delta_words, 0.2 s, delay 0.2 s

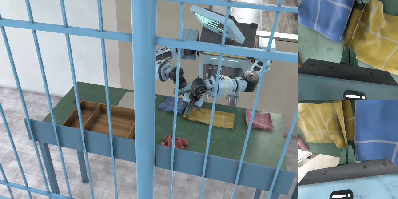R 255 1141 1598, 44 88 -14, -85 47 24, 1. L 226 1141 1483, -25 96 9, 93 27 -26, 2. Base. Camera 1170, 0 58 82, 100 0 0

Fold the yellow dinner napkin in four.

R left 2 near 3 tipaway 0 open 12 L left 1 up 3 tipaway 0 open 16
